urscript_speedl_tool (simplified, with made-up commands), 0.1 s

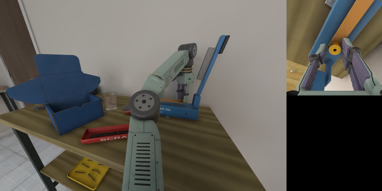R 232 204 519, 8 100 5, -20 -3 98, 34. Base. Camera 1388, 0 34 94, 100 0 0

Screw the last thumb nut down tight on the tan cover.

speedl(in_tool([-0.004, -0.005, -0.003, 0.00, 0.02, -0.35]), a=5)
rq_move(221)
set_base([0.000, 0.000, 0.00])
